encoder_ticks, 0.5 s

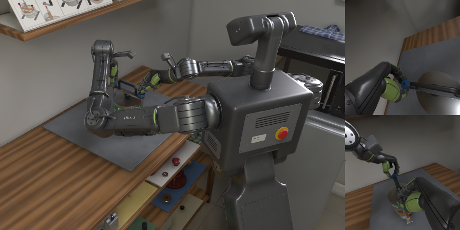R joints 80 -1 -81 100 33 -71 121, 434 243 234, 2 72 -70, 100 -2 1, 0, tips 16 41 124, 24 50 125, 6 48 123, -10 42 61, -21 41 55. L joints 57 48 -27 89 63 -87 1, 565 332 218, 0 0 -100, -94 34 0, 19, tips 15 -29 124, 24 -64 125, 6 -62 124, -10 -40 63, -21 -39 57. Torso joints 442. Base. Camera -716 611 933, 76 -33 -56, -37 -93 5
2953,2037,1132,3190,2422,1245,3420,0,16,41,124,24,50,125,6,48,123,-10,42,61,-21,41,55,2700,2597,1740,3066,2762,1054,2057,19,15,-29,124,24,-64,125,6,-62,124,-10,-40,63,-21,-39,57,442,0,0,2048

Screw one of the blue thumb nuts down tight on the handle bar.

2947,2037,1126,3188,2422,1246,3420,0,16,45,123,23,48,124,6,49,124,-10,42,61,-21,41,55,2834,2510,1709,2736,3001,902,1400,3,16,-49,118,22,-53,122,5,-56,122,-9,-40,58,-21,-40,53,441,0,0,2048
